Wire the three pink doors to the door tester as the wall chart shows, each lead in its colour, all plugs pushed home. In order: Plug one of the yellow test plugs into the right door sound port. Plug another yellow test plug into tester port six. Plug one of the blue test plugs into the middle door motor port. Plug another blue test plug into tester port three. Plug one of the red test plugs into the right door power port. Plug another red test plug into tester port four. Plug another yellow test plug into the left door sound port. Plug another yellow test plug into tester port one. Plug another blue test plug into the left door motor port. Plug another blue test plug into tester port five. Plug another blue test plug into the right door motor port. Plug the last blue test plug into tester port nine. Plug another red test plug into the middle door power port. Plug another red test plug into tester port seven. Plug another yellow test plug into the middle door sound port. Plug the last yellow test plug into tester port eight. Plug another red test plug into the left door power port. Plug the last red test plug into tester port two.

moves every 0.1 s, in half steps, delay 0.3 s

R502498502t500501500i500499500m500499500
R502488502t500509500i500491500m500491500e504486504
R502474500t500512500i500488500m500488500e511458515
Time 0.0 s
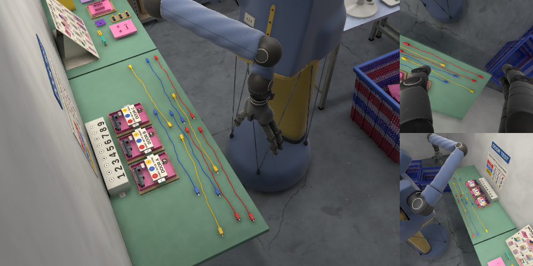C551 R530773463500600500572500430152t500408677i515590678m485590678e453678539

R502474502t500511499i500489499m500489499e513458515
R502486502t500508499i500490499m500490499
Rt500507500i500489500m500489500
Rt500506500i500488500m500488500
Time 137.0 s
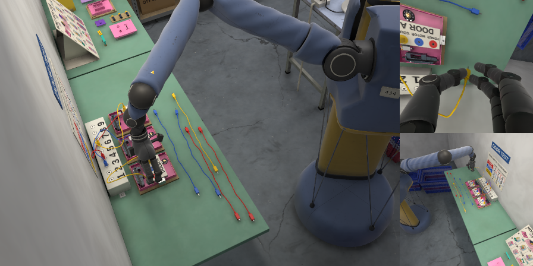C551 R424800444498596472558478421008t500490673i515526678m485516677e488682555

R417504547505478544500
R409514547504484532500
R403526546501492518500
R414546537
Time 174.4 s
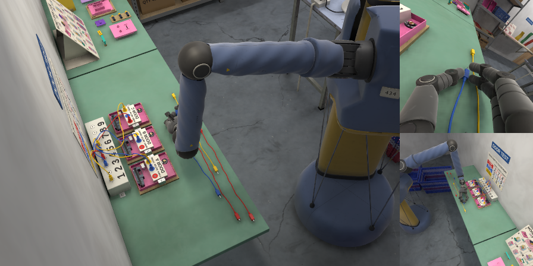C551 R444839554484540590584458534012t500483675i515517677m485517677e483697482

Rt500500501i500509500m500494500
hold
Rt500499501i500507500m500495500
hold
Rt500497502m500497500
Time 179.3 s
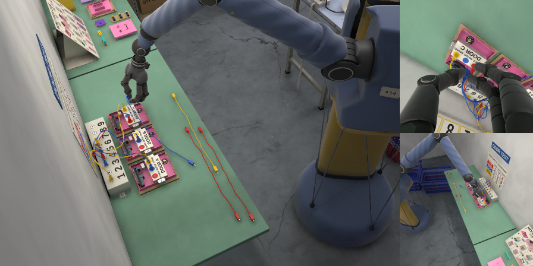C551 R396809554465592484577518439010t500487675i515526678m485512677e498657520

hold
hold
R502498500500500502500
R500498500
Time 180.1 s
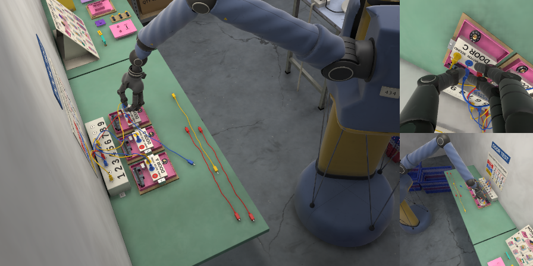C551 R390820553463592483576519438010t500487675i515526678m485512677e493666524

Ri500486494
Ri500487494
Ri500490495
hold
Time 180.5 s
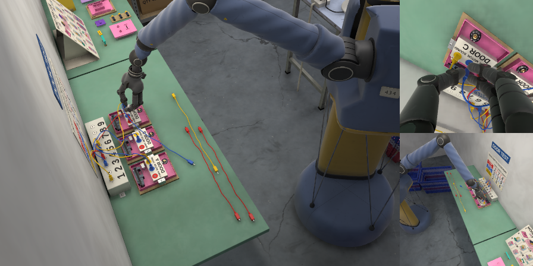C551 R390820553463592483576519438001t500487675i515509673m485512677e493665524

hold
hold
hold
R504506500494500500500
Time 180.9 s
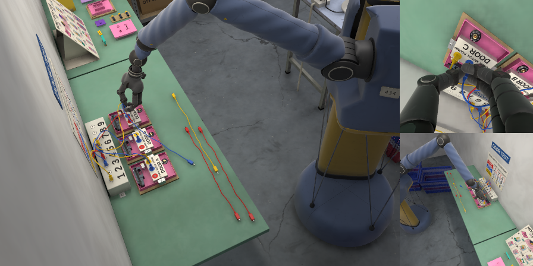C551 R390820553463592483576519438000t500487675i515499668m485512677e493665524

R504512500490500501500
R504514502
R502510504
R502508500
R500504500
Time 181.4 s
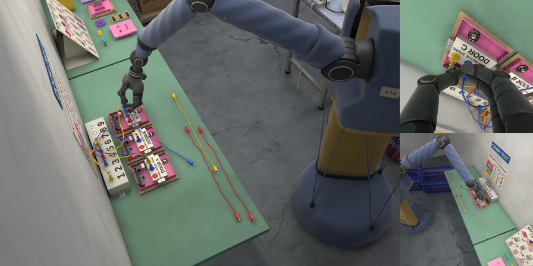C551 R390823553463591479576517437000t500487675i515499668m485512677e492667527

R500504500
R500504500
R500506500
R500506500
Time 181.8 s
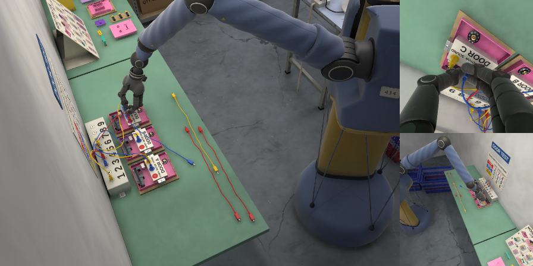C551 R389825553463591479576517437000t500487675i515499668m485512677e491669528

R502504500
hold
hold
R500506500
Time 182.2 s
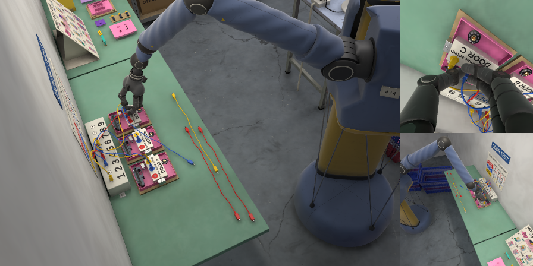C551 R389826553463591479576517437000t500487675i515499668m485512677e490670528

R500508500
R500510500
R500510500
R500512500
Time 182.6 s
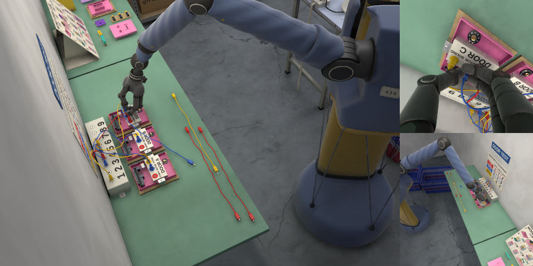C551 R389827552463591479576517437000t500487675i515499668m485512677e490670528

R500516500e484528501
R500518500
R500520500
R500520500
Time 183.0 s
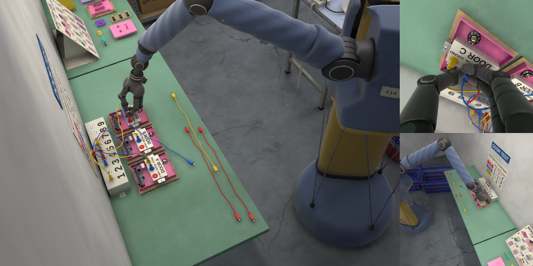C551 R389827553463590479576517437000t500487674i515499668m485512676e490671529

R500522500
hold
hold
hold
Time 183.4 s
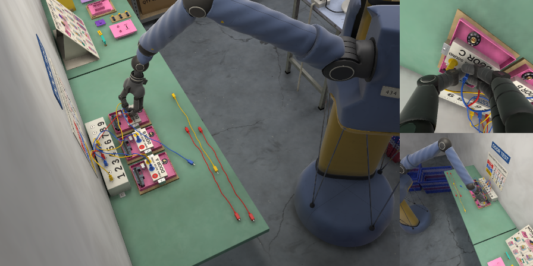C551 R389829553462590479576517437000t500487674i515499668m485512676e489672528

R500504498t500489503i500520508m500510502
R502494498500500500500t500487504m500512503
R508478500t500486504i500519509m500513503
R516456505t500488503i500510504m500511502
R530428506t500491502i500505503m500507502e523462489
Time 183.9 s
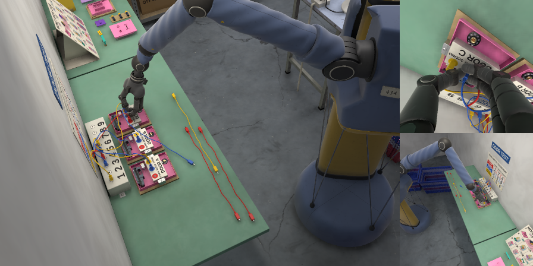C551 R389829553462590479576517437003t500485675i515507672m485514676e489672528

R544406503500502498500i500502501m500499500e533446482
R557406483497508486500t500503499m500496499e539440476
R564420462496514470500t500506499m500495499
R565444448495520458500
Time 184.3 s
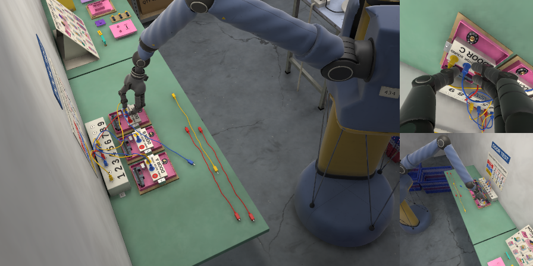C551 R393819553462590479576518437029t500472678i515521678m485526679e496661525

R564466442495524450500t500504499m500498500
R562480440493526447500
R562486438493526447500e492510526
R564492436493526447500e484522537
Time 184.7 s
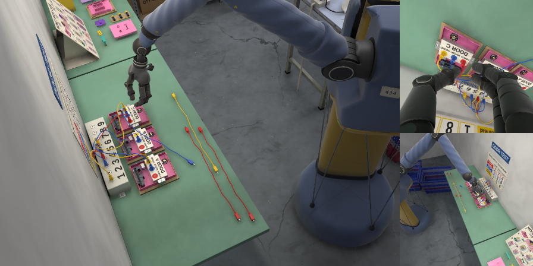C551 R407804545480596480569499428022t500477677i515521678m485521678e504650520

R564498434493524445500
R564504436493524445500
R562508436493526447500
R558512439493524449500
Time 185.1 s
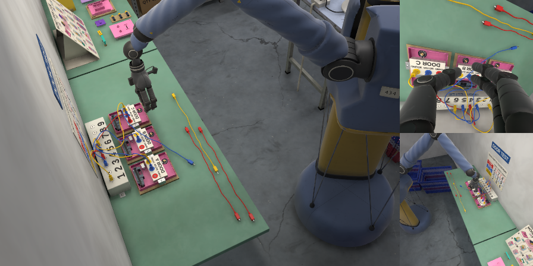C551 R421802531512596477549473417020t500478676i515521678m485521678e504650526

R556516441493522453500e461572588
R552518443495522456500e459580584
R549520447495522456500e459590584
R545520451494520460500e461596580
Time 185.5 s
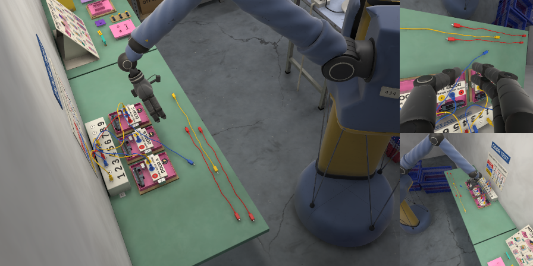C551 R434804517541585468520457412020t500478676i515521678m485521678e500658543

R538522460494516466500e466594568
R532518468494514472500e470588560
R528518470495514476500e474584559
R528518472497514476500e478584561
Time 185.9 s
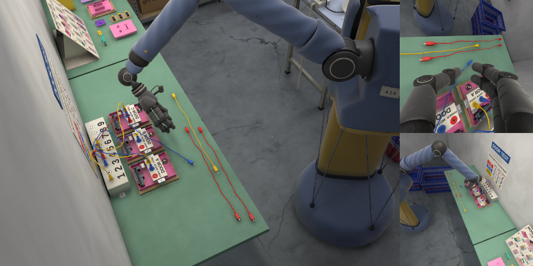C551 R444808506559569458492452412020t500478676i515521678m485521678e494673557

R528520472495512478500
R524520475495510480500
R524522475497510480500
R522522475497510480500
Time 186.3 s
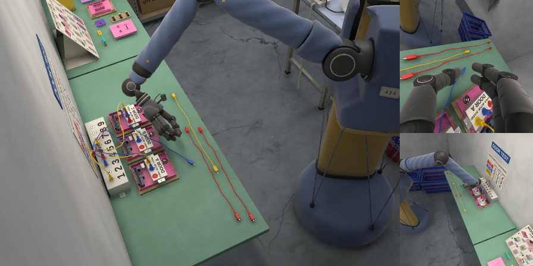C551 R450812499566556450475453415020t500478676i515521678m485521678e491686567

R524530471497510482500
R528554464499508488500
R528572462500504492500
R518566473
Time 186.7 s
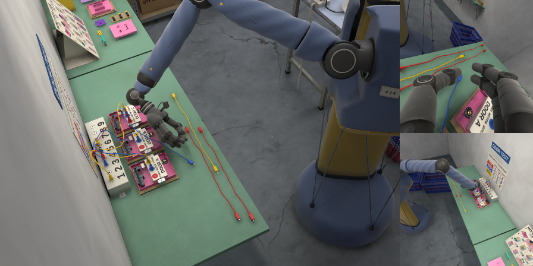C551 R454816495569546444463456418020t500478676i515521678m485521678e489696575

R507544490
R504518498
hold
hold
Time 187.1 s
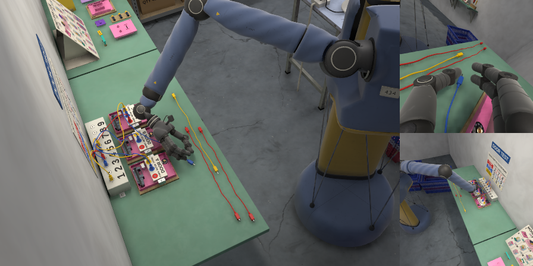C551 R459831487571540442457458420020t500478676i515521678m485521678e485709573

hold
R502508498i500499500m500499500
R504516498t500504499i500496499m500496499
R504518498498500500500t500502500i500497500m500498500
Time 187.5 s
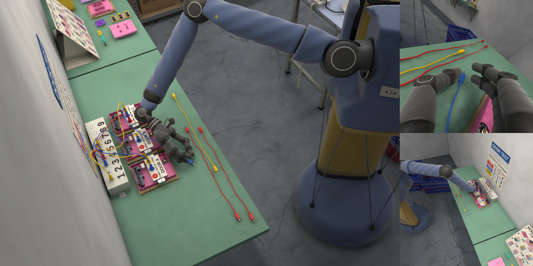C551 R459832487570541442458458420020t500478676i515521678m485521678e484709572

R504516498t500505499i500496499m500496499
R504512500t500499500i500501500m500501500
R504508500t500499500i500501500m500500501
R502506500t500499501m500501501
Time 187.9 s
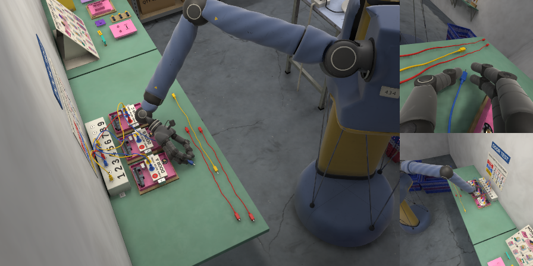C551 R459836487570540441457457420015t500480676i515518678m485518678e483713572

R502504500
hold
hold
Rt500498500i500508500m500490498
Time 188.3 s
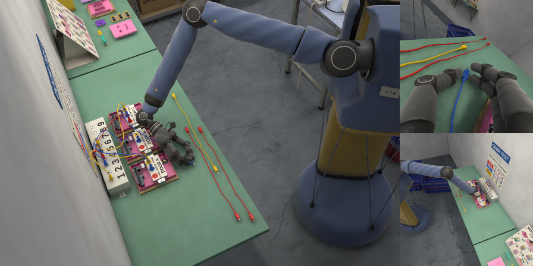C551 R460838487570540441457458420015t500481676i515518678m485519678e483714571

Rm500485494
Rt500517494m500485494
Rt500520492m500485493
R502502500m500486493
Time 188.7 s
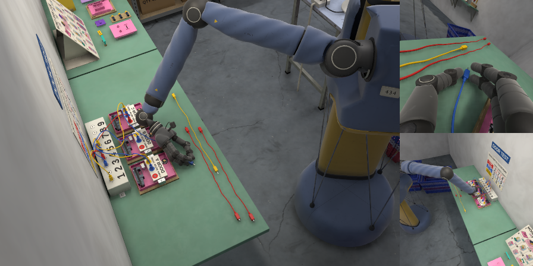C551 R460838487571540441457458420014t500482676i515522678m485514678e483714571

Rt500514493
Rt500513494m500482492
hold
hold
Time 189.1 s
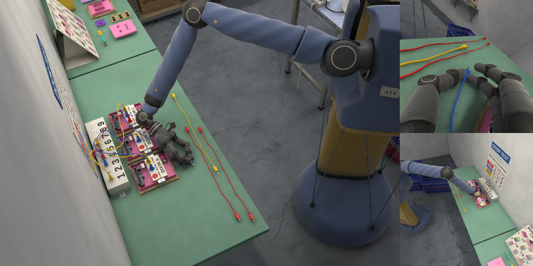C551 R460838487570540441457457420009t500488674i515526678m485513677e483714571

R498478502
R492458504500500502500
R483444509499496510500
R475442513501492518500
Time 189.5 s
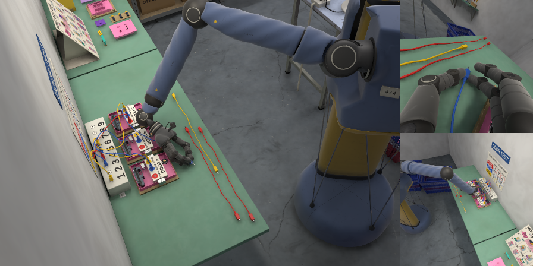C551 R459837487570540441457457420009t500488674i515526678m485513677e483713572

R471442514503490520500e509444483
R469450514503488520500e509450481
R467458516503486522500e508452474
R465462516505486524500e506448464
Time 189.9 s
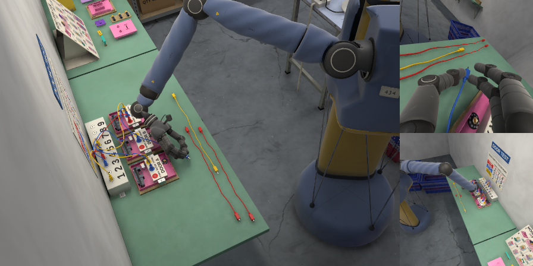C551 R454826490568548445466454418009t500488674i515526678m485513677e486700570

R463460518504486526500e509446458
R455458521504484530500e509442448
R448456525504482534500e511440447
R440454528506480538500e515438445
